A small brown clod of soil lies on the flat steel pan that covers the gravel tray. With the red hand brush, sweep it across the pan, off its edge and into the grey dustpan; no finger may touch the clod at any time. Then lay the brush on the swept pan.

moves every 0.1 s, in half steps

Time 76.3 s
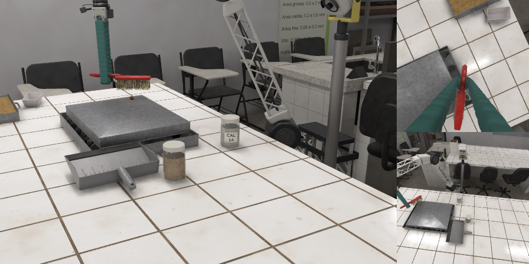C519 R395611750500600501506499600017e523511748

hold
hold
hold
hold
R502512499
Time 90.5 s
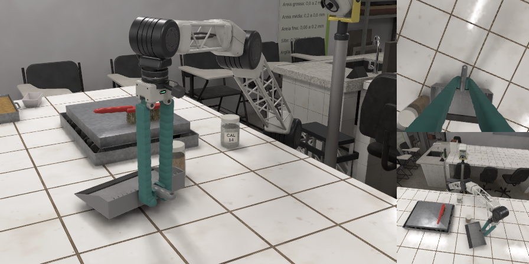C519 R470639519496600504429500430018e532559627

R593500441494490494500
R599498455494490494500
R605498468495494496500
R608498488
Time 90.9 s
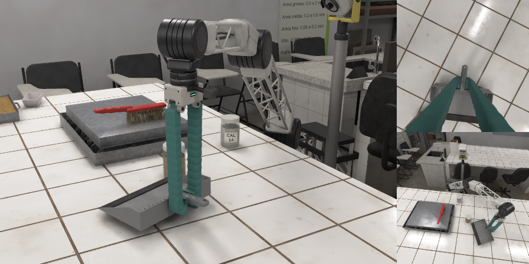C519 R491639509499600501433500426018e541556625

R610498500
R610496515500502500500
R608498523
R608498527502502499500
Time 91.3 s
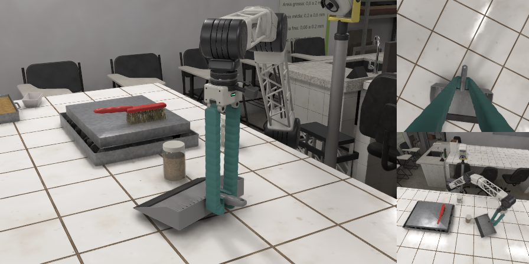C519 R514640511499600500433499426018e555543633

R608498527503502501500
R607498528503504501500
R608498527
R607500528502502499500
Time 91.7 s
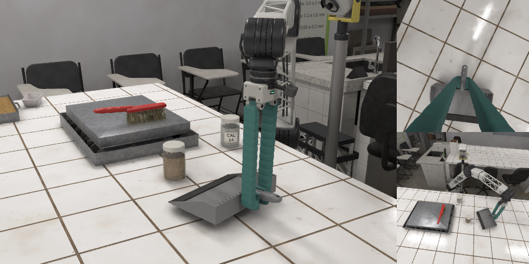C519 R534640516498600501431499428018e568533642

R608500530
R607500528503502498500
R609498529504502500500
R608500527
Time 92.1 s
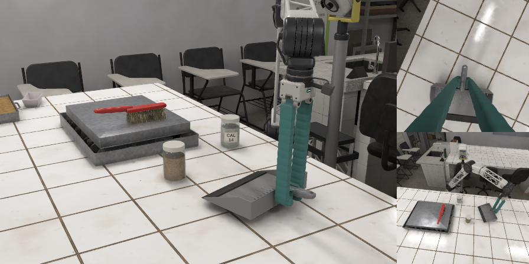C519 R560641523498600501430500429018e580527649

R606498527502502499500
R600500525
R590502524502502499500
R567506517502502499500
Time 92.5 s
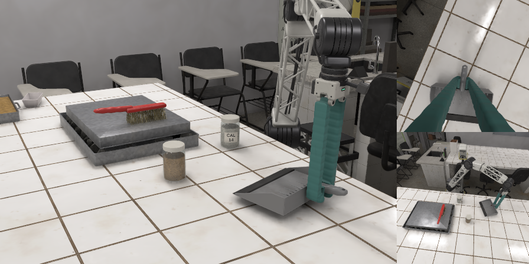C519 R581641528497600502429499430018e589522655

R542514512501502497500
R520520506499500494500
R507518503497500495533
R500510500
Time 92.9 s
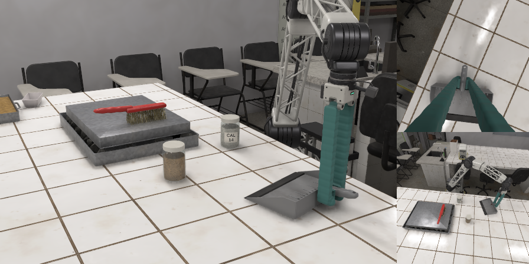C519 R586645530500600500428500430018e591521657

R500504500
hold
hold
hold
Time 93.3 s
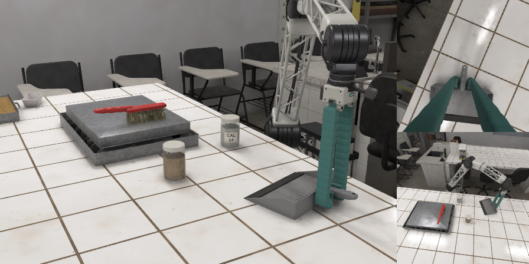C519 R587645530500600500428500430045e591521657

hold
hold
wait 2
R500490500500500500528
R500480500
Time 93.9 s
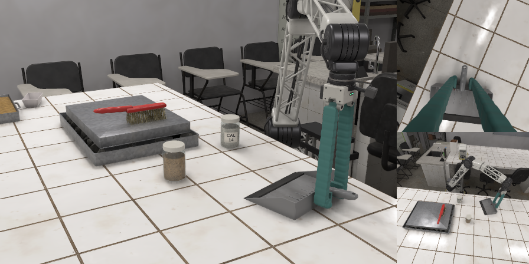C519 R587644529500600500428500430052e591521657

R500460500
R501444502
R500424500
R498416501
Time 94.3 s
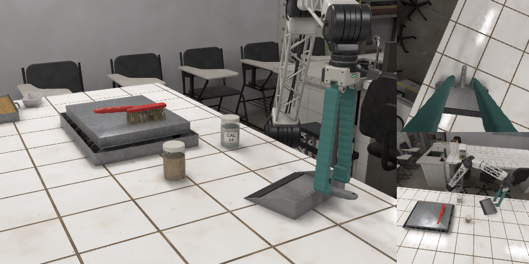C519 R587631529500600500428500430075e591520658

R498420501
R501434502
R501454502
R500472500
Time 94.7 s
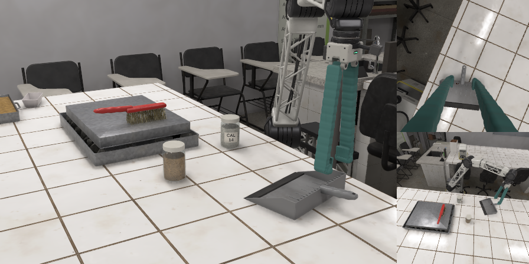C519 R587619530500600500428500430080e591520658

R499488498
hold
hold
hold
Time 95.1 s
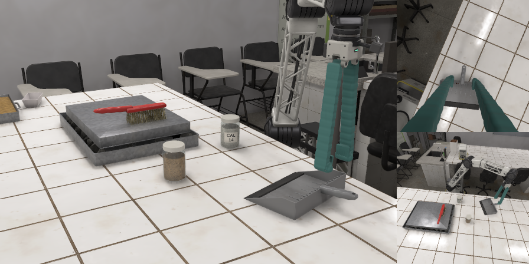C519 R587618529500600500428500430080e591520658

hold
hold
hold
hold
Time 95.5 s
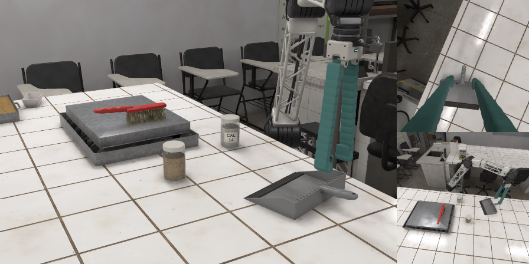C519 R587618529500600500428500430080e591521658

hold
hold
hold
hold
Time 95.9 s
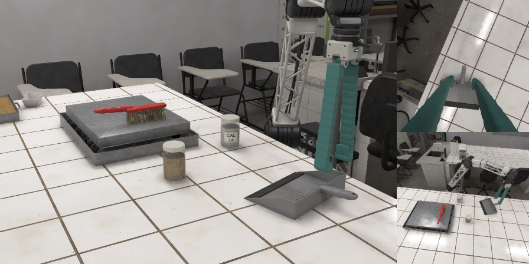C519 R587618529500600500428500430080e591521658

done
